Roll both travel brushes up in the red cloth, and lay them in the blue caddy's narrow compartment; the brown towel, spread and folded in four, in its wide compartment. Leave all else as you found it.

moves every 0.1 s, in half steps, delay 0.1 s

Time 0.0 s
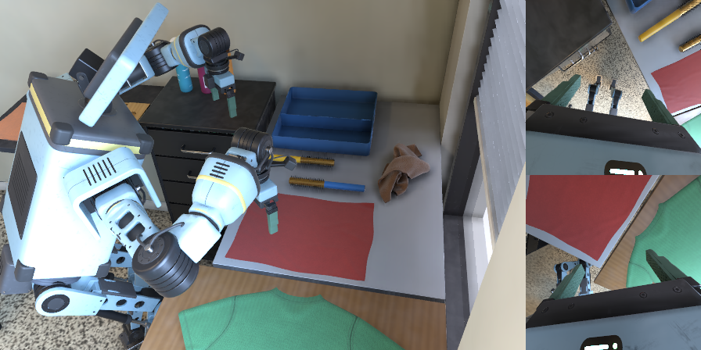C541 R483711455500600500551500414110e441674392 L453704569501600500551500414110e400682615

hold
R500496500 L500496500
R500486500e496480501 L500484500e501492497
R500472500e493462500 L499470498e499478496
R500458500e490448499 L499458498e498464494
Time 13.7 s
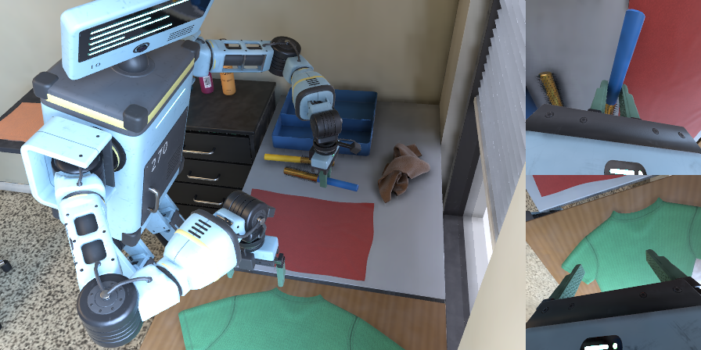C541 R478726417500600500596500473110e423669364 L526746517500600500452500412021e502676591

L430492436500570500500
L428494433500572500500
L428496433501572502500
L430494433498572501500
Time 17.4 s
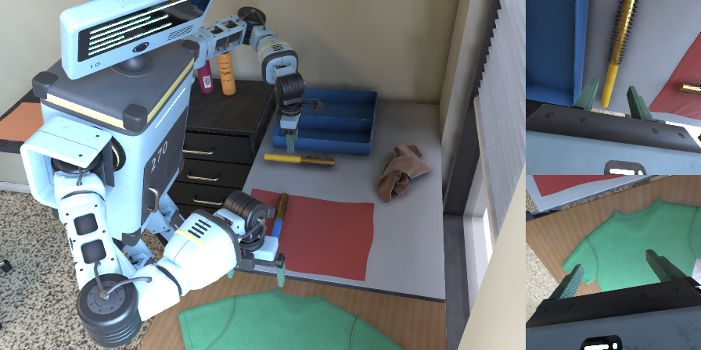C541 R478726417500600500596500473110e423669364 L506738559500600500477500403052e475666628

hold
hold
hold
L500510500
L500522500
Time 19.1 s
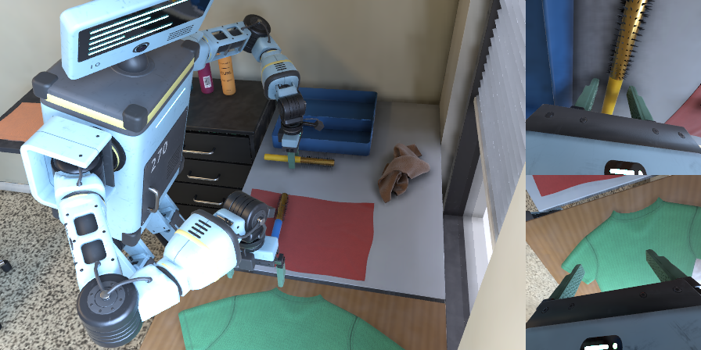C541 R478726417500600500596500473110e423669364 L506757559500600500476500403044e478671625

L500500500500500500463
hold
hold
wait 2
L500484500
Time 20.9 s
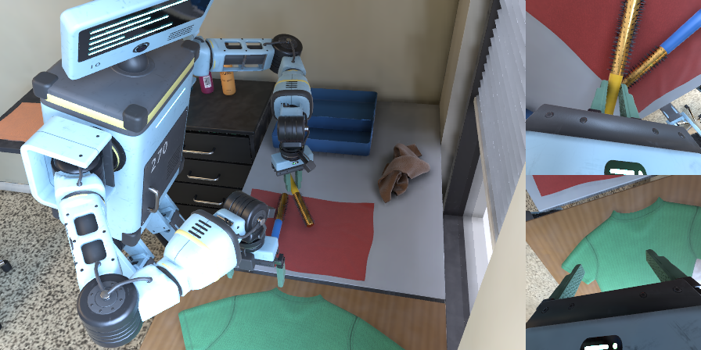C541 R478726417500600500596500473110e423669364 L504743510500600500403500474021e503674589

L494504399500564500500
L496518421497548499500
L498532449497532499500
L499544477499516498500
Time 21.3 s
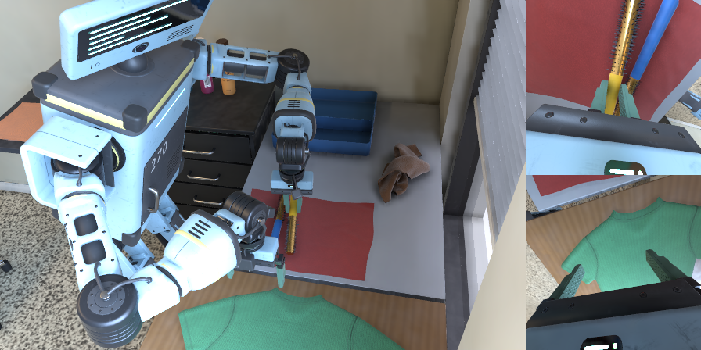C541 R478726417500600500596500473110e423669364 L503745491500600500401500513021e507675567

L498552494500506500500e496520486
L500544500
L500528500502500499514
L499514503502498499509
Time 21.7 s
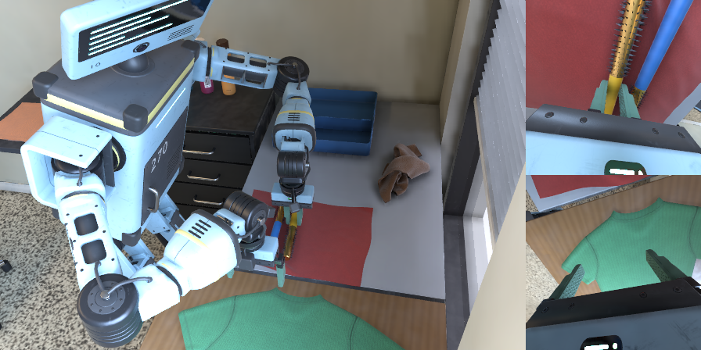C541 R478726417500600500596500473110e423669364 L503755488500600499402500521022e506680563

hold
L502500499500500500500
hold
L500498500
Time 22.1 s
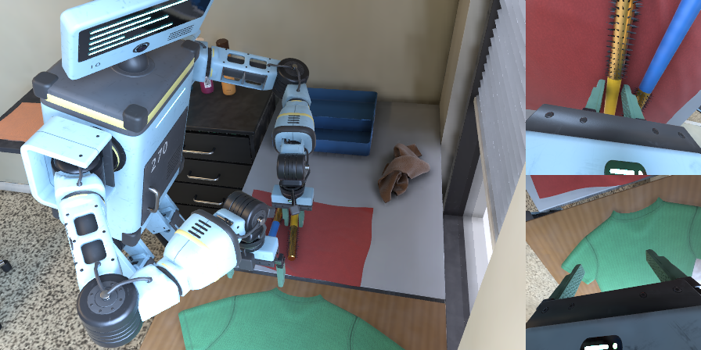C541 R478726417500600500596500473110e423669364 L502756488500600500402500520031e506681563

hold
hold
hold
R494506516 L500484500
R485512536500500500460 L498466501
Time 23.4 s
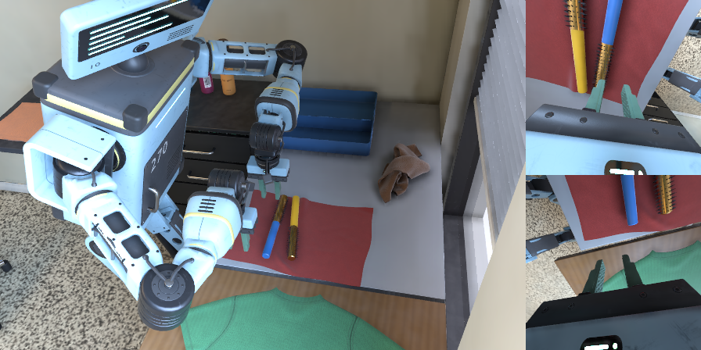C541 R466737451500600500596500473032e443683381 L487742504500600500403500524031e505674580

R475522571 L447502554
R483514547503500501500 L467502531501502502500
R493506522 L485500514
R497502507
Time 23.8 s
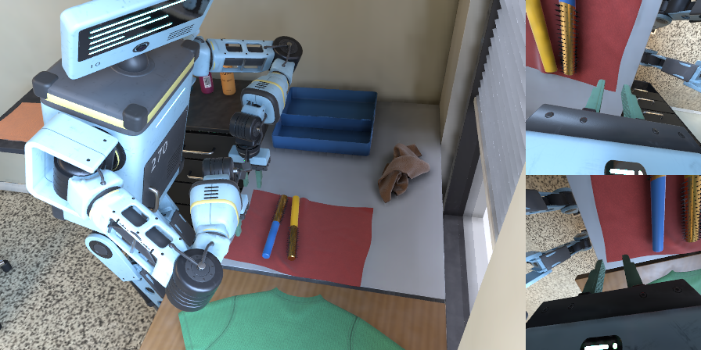C541 R459743470500600500596500473032e452690394 L473743518500600499404500527031e502675589

R500500500
hold
R500502500 L499502498
R500514500 L501514497
R499528498 L502530499
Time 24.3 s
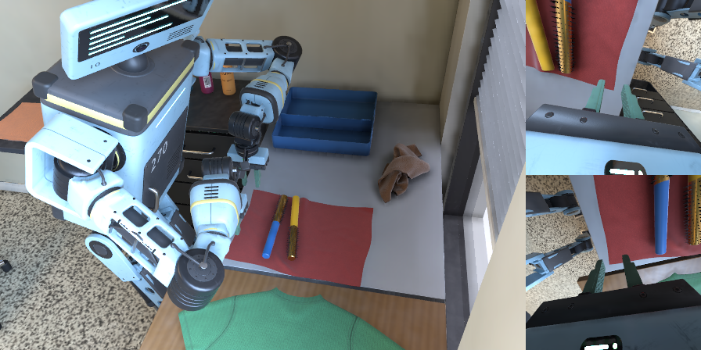C541 R459743471500600500596500473032e452691394 L472743519500600500404500527031e502676589

R499548498 L502548499
R500560500 L502560499
R500552500 L502554499e496524493
R498536501 L502538499
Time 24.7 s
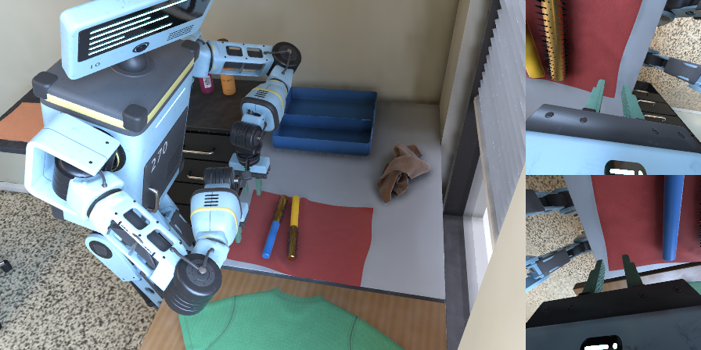C541 R458751470500600500596500473032e449695395 L473751518499600500404499527031e501681589

R500518500 L500518500
R500506500
hold
L500500500
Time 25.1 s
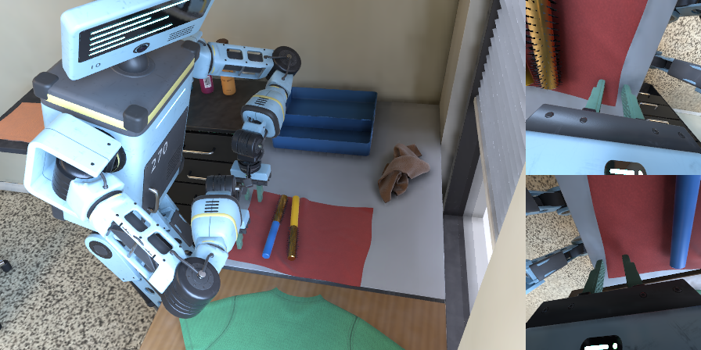C541 R458758470500600500596500473032e448697395 L473758518500600500404500527031e500683588

hold
R500502500 L500502500
L500504500
R500502500 L500506500
R500502500 L500506500
R500504500 L500508500
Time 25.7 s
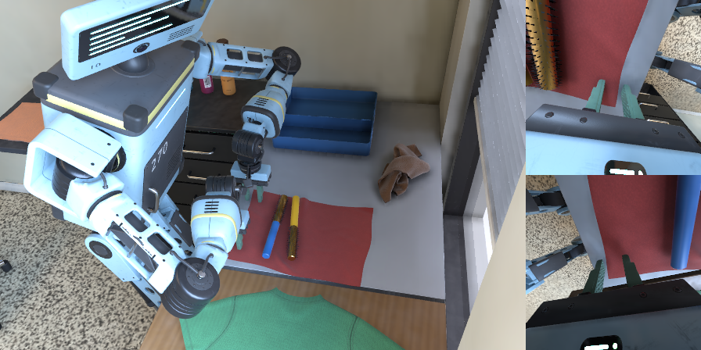C541 R458758470500600500596500473032e448697395 L473758518500600500404500527031e500683588

hold
R500502500
R500502500
hold
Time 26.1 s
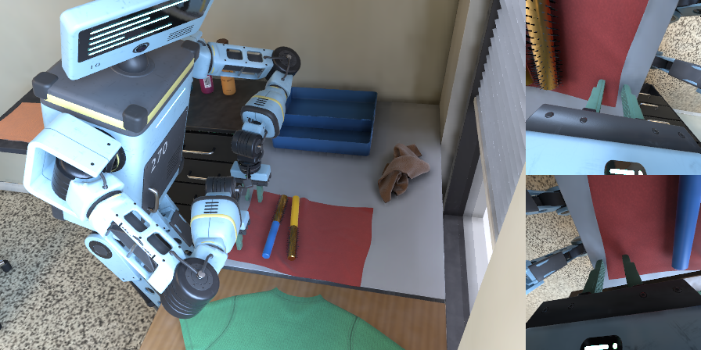C541 R458759470500600500596500473032e448698395 L473758518500600500404500527030e500683588

hold
L500506500
R503502501
hold
R500502500
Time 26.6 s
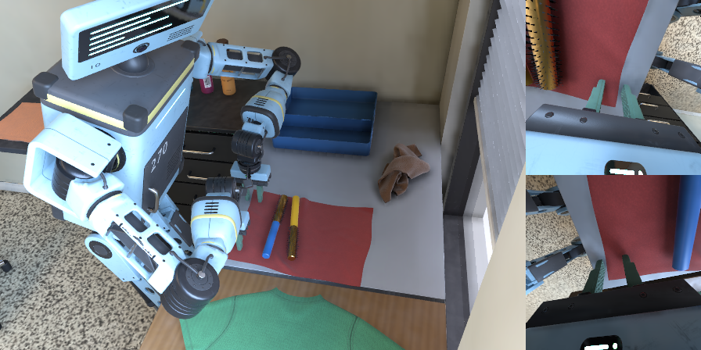C541 R458759470500600500596500473032e448698395 L473758518500600500404500527030e500683588

R500504500
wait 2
R500502500
hold
R500502500
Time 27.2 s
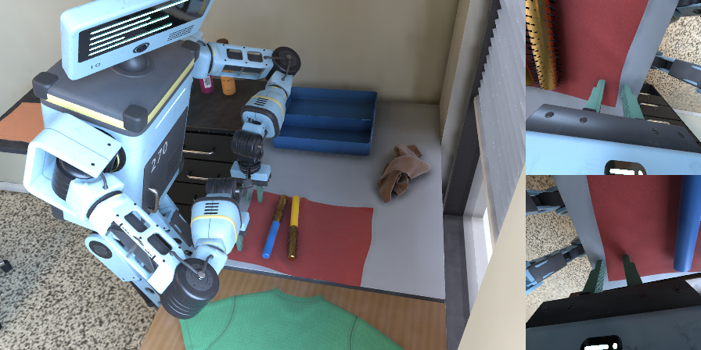C541 R458760470500600500596500473032e447698395 L473758518500600500404500527030e500683588

hold
hold
hold
R500504500
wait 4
R500504500501500502468 L500506500500500500470
hold
hold
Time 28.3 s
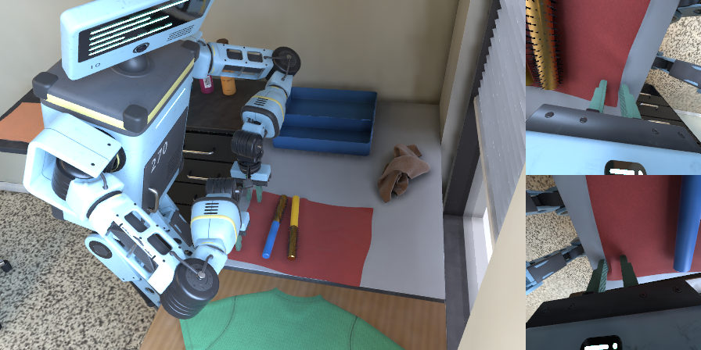C541 R458760470500600500596500473017e447698395 L473758518501600499404501527017e500683588

hold
hold
hold
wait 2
R503490498 L504490499
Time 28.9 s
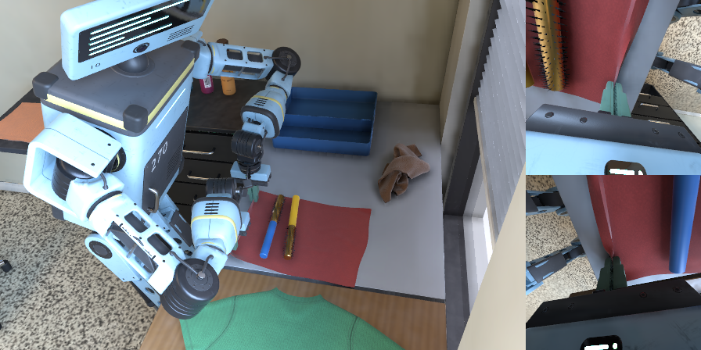C541 R458760470500600501596500473002e447698395 L473758518501600499404501527003e500683588

R511474495 L514474496
R525450491 L530450488
R536436486 L544436483
R553436482497500499500 L560438478
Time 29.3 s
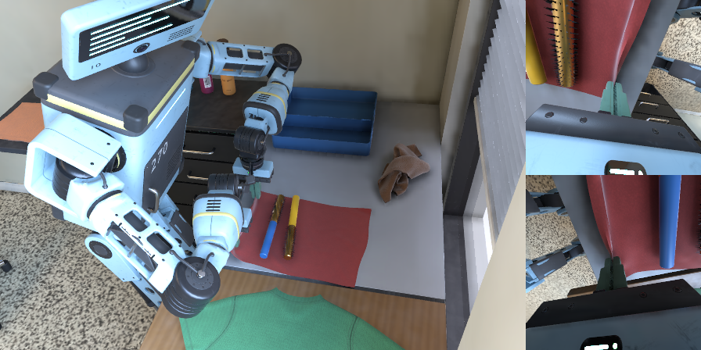C541 R461754469500600501596500473002e449695394 L476752517500600500404500527002e501680588

R568450477 L574450474
R579472475 L581472471e512468485
R582492473 L584494472e509480480
R582512473 L581512471
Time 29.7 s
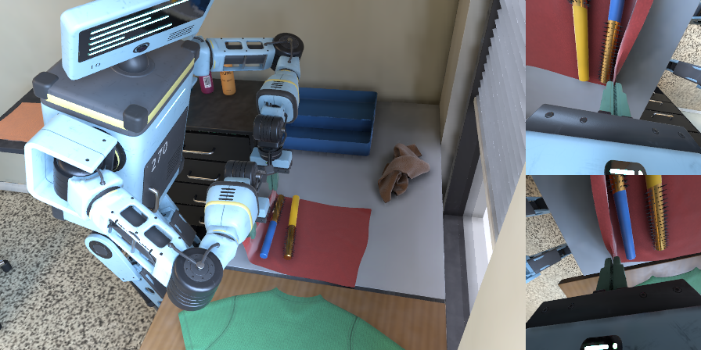C541 R475743465500600500596500473002e452687392 L491742512500600500404500527002e504671586

R579524475 L578526473
R567534478 L567536478
R557534482 L556534480
R539528487 L539528487
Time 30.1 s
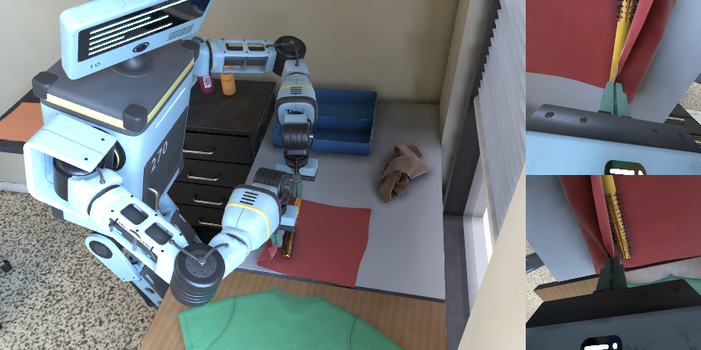C541 R492747459500600500596500473002e454686394 L508746506500600500404500527002e505672581

R523518492500500500514 L523520492500500500515
R511510495500500500513 L511510495500500500513
hold
hold
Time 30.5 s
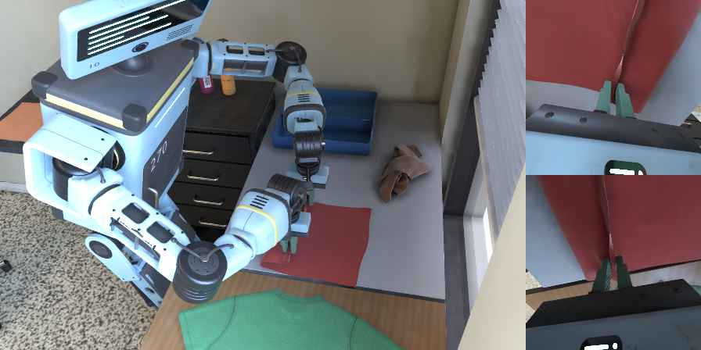C541 R499750457500600500596500473015e454686395 L514751504500600500404500527017e505675578

hold
hold
hold
hold
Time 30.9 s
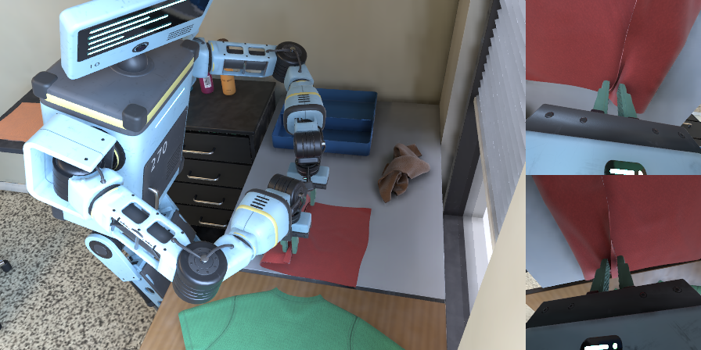C541 R499750457500600500596500473015e454686395 L514751504500600500404500527015e505675578

hold
hold
hold
hold
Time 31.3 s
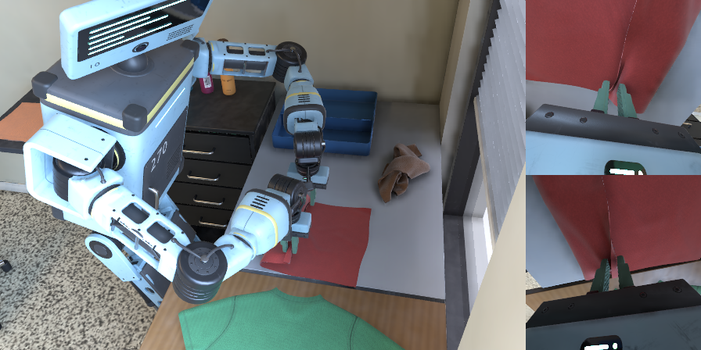C541 R499750457500600500596500473015e454686395 L514751504500600500404500527015e505675578

hold
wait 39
R505514497 L508504497
R514520496 L518508495
R525522491500500500497 L530512490
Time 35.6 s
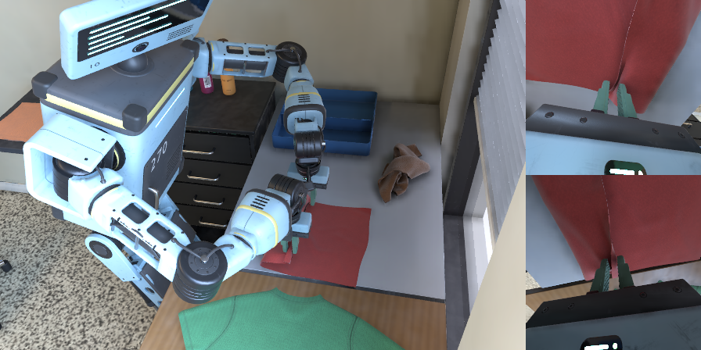C541 R499750457500600501596500473016e455686395 L515751503500600500404500527015e505675577

R536522486500500500508 L536508486
R545504481e513488508 L544484483e509486480
R548482478497502499518 L555462481500502500517e510474479
R573454476 L572456475499504498500e508476464
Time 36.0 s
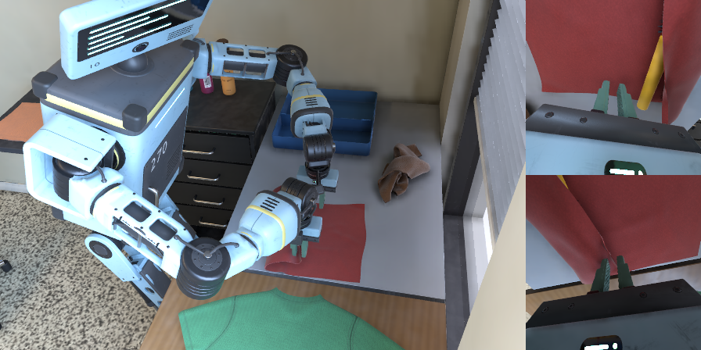C541 R506752454498600501596502473014e457686398 L522751501499600500404499527015e506675574

R585468473499504498500 L586472470500504500500e506488446
R595484469499506498500 L595490467500504500500e503498431
R594496468499506498500 L595504467500506500500e499506422
R582498473499504498500 L582506473500506500500
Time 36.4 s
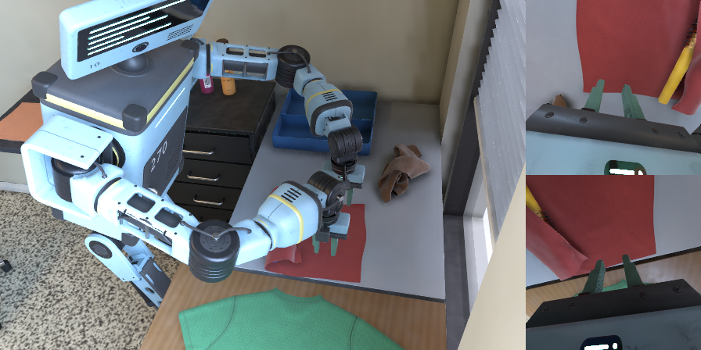C541 R524745448499600500595501470032e463680404 L540744495499600500404499530032e508672563

R561500480500504500500 L561506480
R536502489 L536504489501502497500
R514502496 L514502496
R502502499499500498500
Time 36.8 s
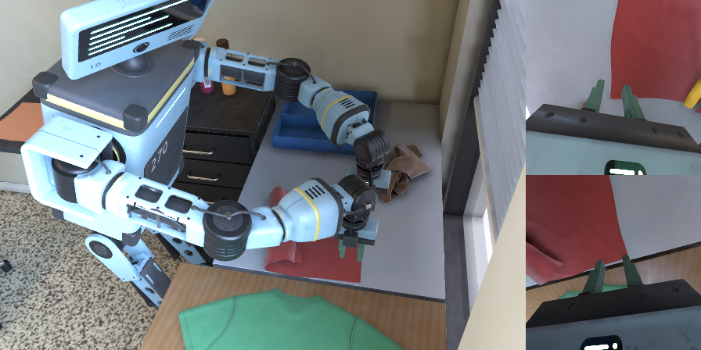C541 R537745443499600500595501468032e468678415 L553745490499600500405499533032e506673549

hold
hold
hold
hold
L498502501
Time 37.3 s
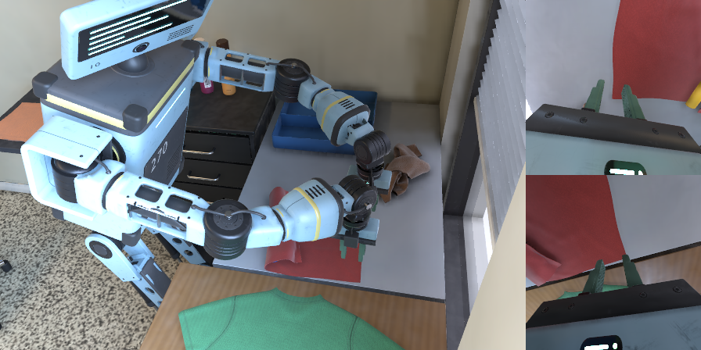C541 R538745443500600500595500468032e468678415 L554745490500600501406499533032e506673548

R498502501
hold
hold
R503502501 L501504502
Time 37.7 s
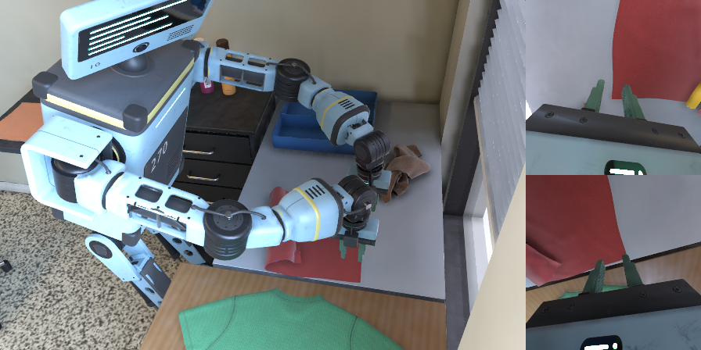C541 R537745443500600500595500468032e468678415 L554745490500600501406499533032e506673549

R507516503 L495514508
R512532507 L487528513
R517552508 L485550517
R519564507 L487560516
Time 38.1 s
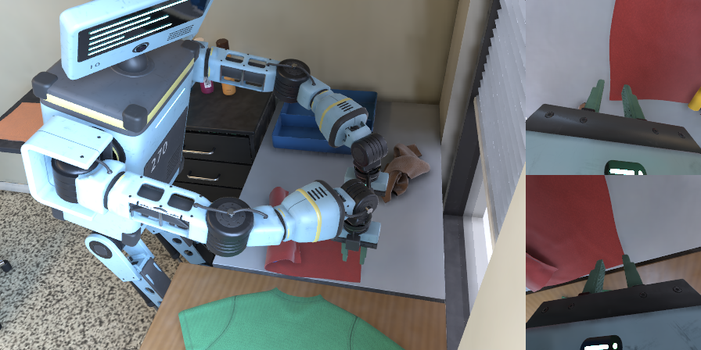C541 R539750444500600500595500468032e468679418 L552750492500600501405499533032e506675551

R510558505 L490552511
R506538501 L496534505
R502518499 L500516500
hold
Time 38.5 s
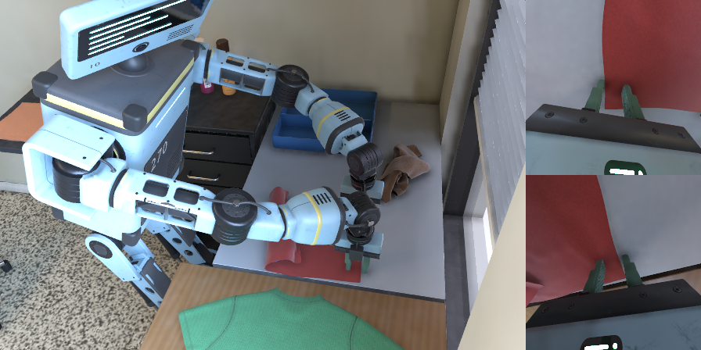C541 R541759444500600500595500468032e469684429 L551758494500600500405500533032e505680552

R502508499
hold
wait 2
R502506499 L498512501
R502504499500500500468 L498508501501500502490
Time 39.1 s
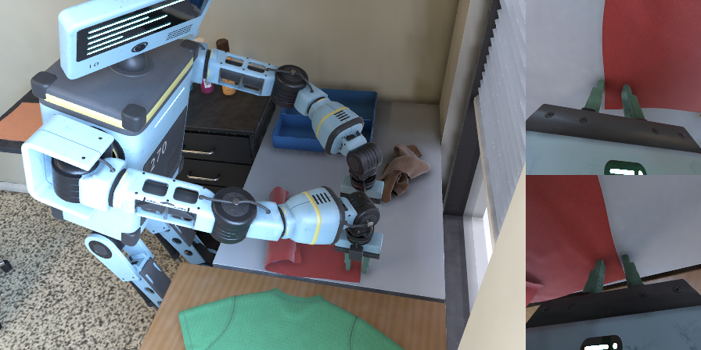C541 R541760444500600500595500468032e469684430 L551758494500600500405500533032e505680552

L498508501501500502490
L498506501501500502490
L498506501501500502490
R501502497 L499506503501500502490
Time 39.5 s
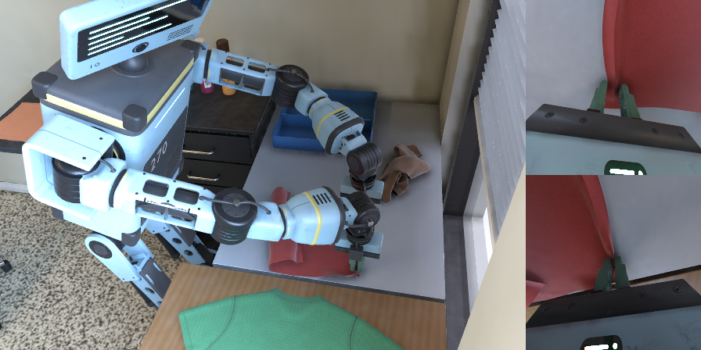C541 R541760445500600500595500468003e469684429 L550758494500600500405500533023e505680552

L498506501501500502490
R502504499 L498506501501500502494
L499506503501500502494
L499508503
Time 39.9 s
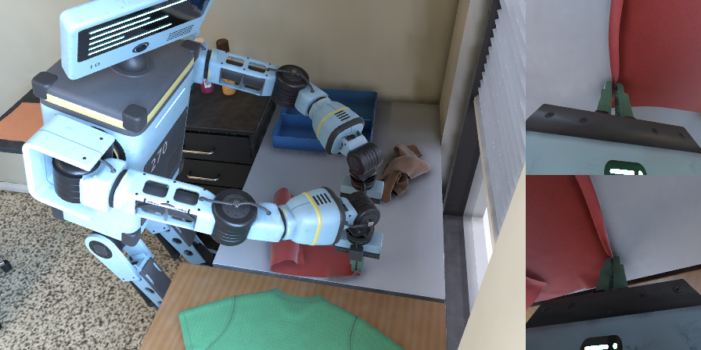C541 R541760445500600500595500468003e469684429 L550758494500600500405500532007e505680552

hold
R500506500
hold
hold
L499510503
hold
L499508503
hold
hold
R502504499
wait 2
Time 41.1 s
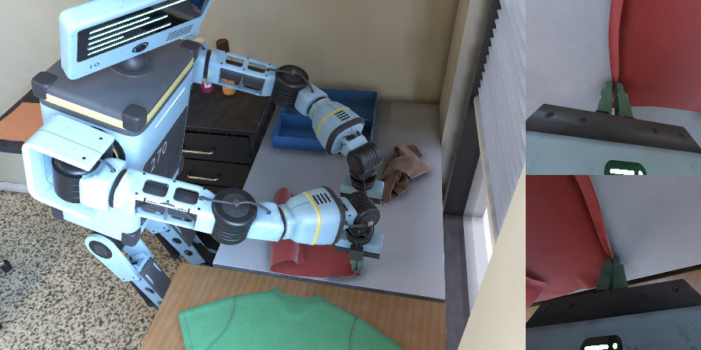C541 R541760445500600500595500468003e469684430 L550758494499600500405500532007e505680552

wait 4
R499506498
hold
hold
L499510503
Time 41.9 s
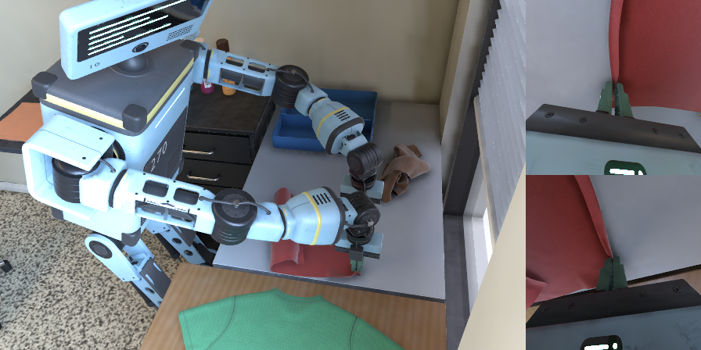C541 R541760445500600500595500468003e469684429 L550758494499600500405499532007e505680552

hold
R500504500
L499508503
R500506500
hold
hold
R499504498
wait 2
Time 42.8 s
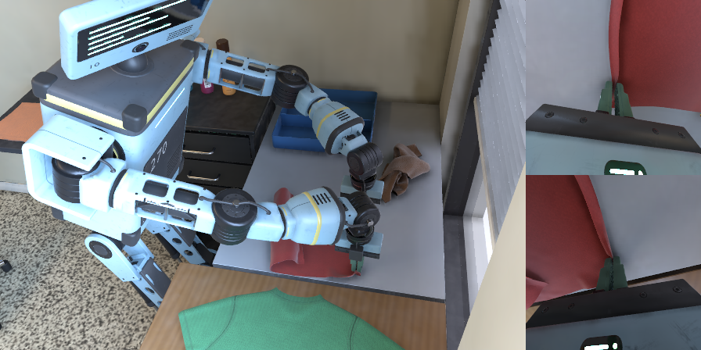C541 R541760445500600500595500468003e469684429 L550758494499600500405499532007e505680552

R500506500
hold
hold
L499510503
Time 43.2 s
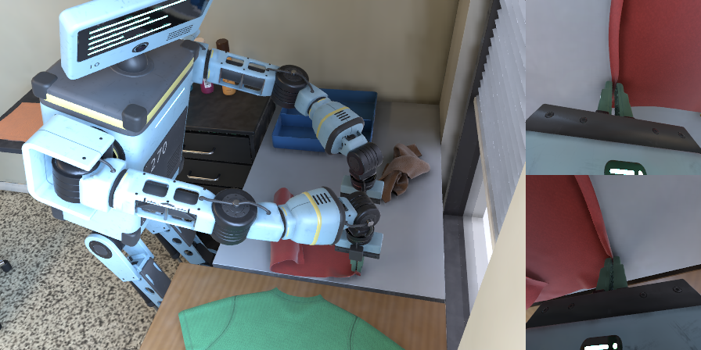C541 R541760445500600500595500468003e469684429 L550758494499600500405499532007e505680552

hold
hold
L499508503
hold
R500504500
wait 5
R502502499 L509506499
R502500499 L518502495
R503492498 L531494489
R502484496 L538482485
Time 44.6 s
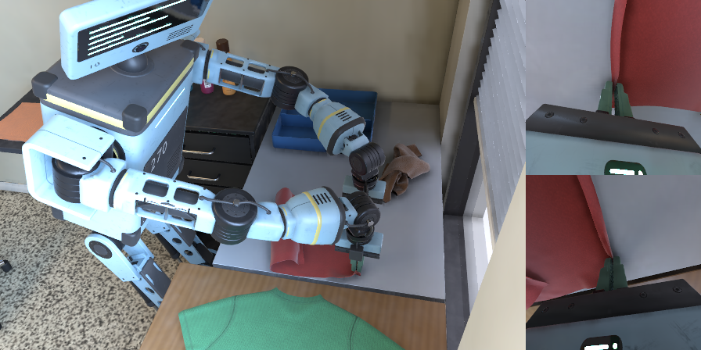C541 R541760445500600500595500468003e469684429 L552758494499600500405499532007e505680550

R496468501 L527464487499500498495
R484456505 L507452493
R471442507 L484442505
R462436511 L463434512
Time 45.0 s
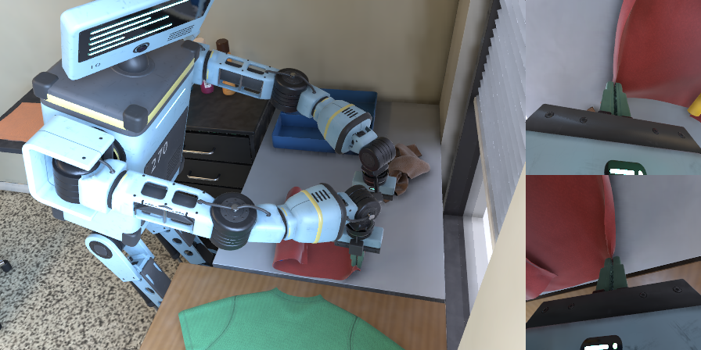C541 R541754444500600500595500468003e469682423 L558752491499600500405499532002e505677544

R449438514 L444434520501500502500e518460579
R438444519 L429440522e512460578
R426450522e479484442 L415448527
R416456526e478486448 L405452531
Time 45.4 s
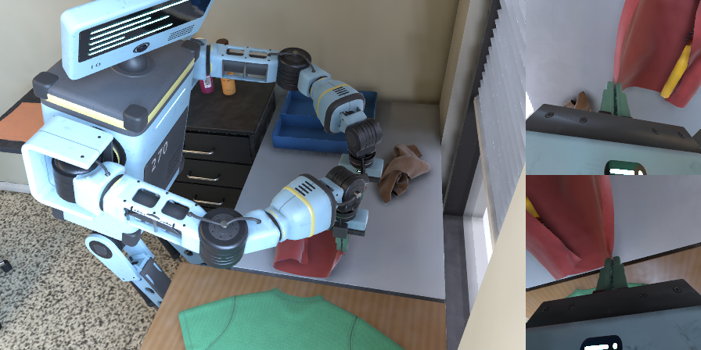C541 R530740448500600500595500468003e465679409 L547737495500600500405500532002e508669561

R413464528 L402458533
R415468527498500501500 L400462534
R418474525 L401466531
R424482523 L403472530
